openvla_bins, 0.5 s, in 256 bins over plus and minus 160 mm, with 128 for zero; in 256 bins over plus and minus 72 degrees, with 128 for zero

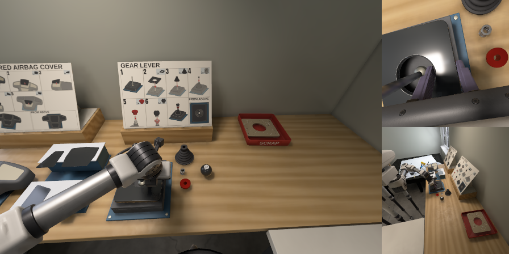R -124 181 572, -6 47 88, 100 1 7, 39. Base. Camera 575, 0 -77 -63

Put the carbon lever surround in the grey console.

127 131 129 132 131 124 68 128 128 128
